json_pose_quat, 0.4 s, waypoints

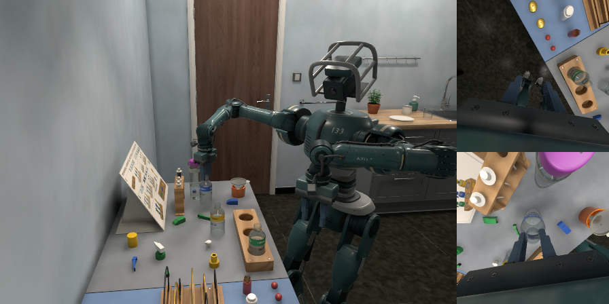R 435 -373 165, 1 0 -100, -95 -33 -1, 26. L 460 241 247, 0 -1 -100, 25 -97 1, 44. Base. Camera 1177 764 753, -57 -75 -33, -80 61 1
{"right": {"position": [0.435, -0.373, 0.165], "rotation": [0.003, -0.814, 0.581, -0.003], "gripper": 0.026}, "left": {"position": [0.460, 0.241, 0.247], "rotation": [0.003, 0.992, 0.124, 0.001], "gripper": 0.044}, "base": [0.000, 0.000, 0.000]}

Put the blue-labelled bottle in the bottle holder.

{"right": {"position": [0.435, -0.362, 0.167], "rotation": [0.002, -0.814, 0.581, -0.003], "gripper": 0.020}}
